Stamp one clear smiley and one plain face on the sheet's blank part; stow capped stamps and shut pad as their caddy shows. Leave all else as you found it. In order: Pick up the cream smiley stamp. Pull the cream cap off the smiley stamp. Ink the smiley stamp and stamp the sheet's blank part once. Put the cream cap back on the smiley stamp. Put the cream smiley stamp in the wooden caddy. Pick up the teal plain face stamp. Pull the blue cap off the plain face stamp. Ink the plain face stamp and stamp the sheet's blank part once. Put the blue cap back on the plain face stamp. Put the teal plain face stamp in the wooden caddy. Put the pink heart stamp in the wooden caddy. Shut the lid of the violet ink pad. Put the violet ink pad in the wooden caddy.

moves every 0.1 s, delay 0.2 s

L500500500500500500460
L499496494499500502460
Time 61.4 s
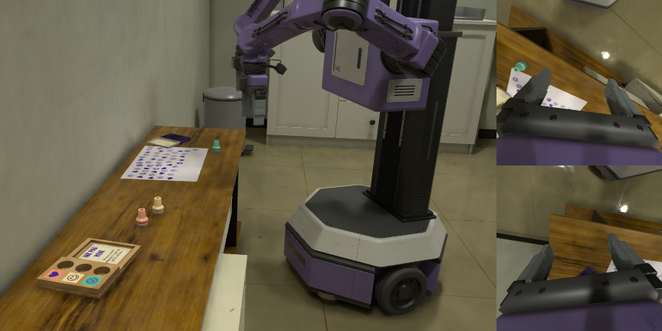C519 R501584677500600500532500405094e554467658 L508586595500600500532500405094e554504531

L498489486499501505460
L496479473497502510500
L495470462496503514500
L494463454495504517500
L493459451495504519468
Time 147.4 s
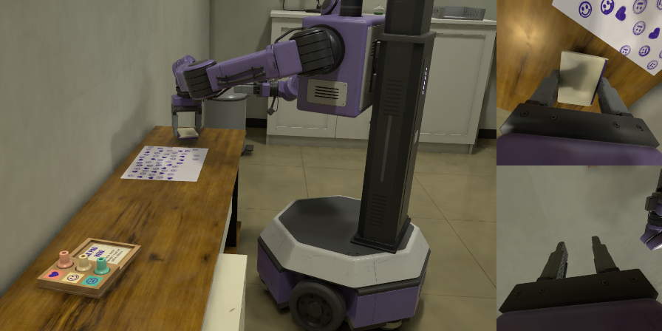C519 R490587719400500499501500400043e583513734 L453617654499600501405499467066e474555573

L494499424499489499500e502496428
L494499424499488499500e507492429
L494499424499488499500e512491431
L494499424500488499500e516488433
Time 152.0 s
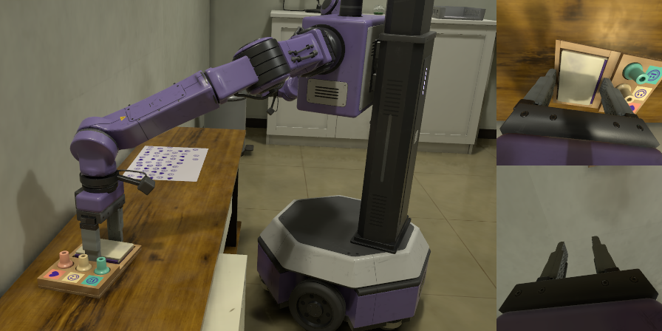C519 R490587719400500499501500400043e583513734 L437620462500600500478500402076e510532489

L511446509e526481491
L519448516e534476491
L523455521
L524464521
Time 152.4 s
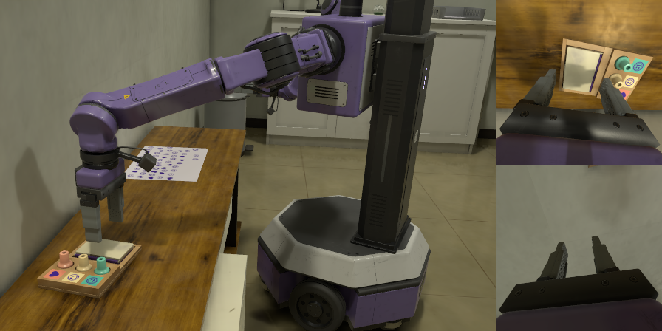C519 R490587719400500499501500400043e583513734 L439607463500600500478500402076e516528487

L518475517
L511487510
hold
hold
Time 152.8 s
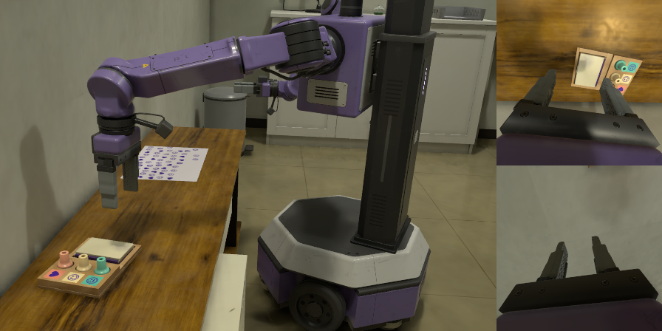C519 R490587719400500499501500400043e583513734 L446594469500600500478500402076e526521485

hold
hold
hold
hold
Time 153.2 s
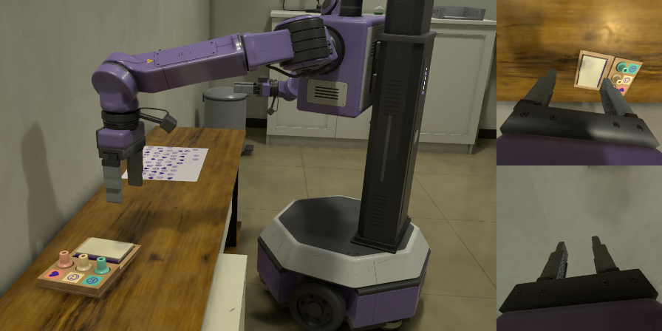C519 R490587719400500499501500400043e583513734 L447593470500600500478500402076e528521484

hold
hold
hold
hold
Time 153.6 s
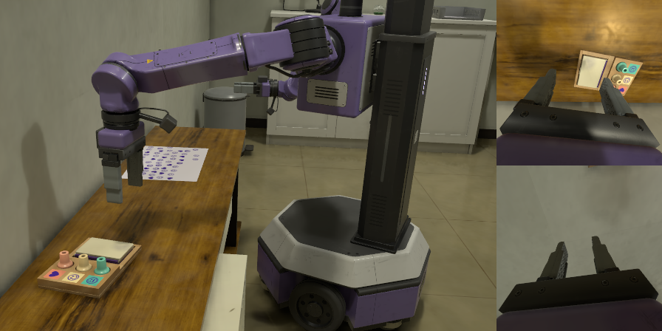C519 R490587719400500499501500400043e583513734 L447593470500600500478500402076e528521484

hold
hold
hold
hold
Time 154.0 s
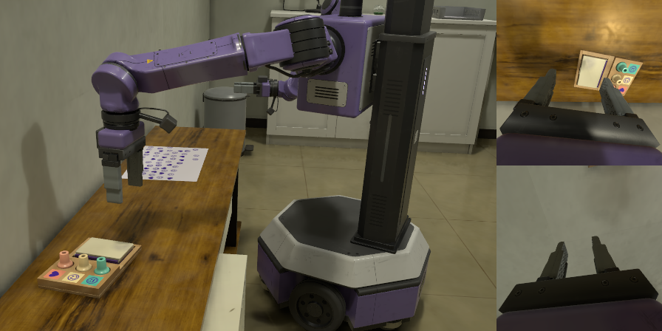C519 R490587719400500499501500400043e583513734 L447593470500600500478500402076e528521484

done
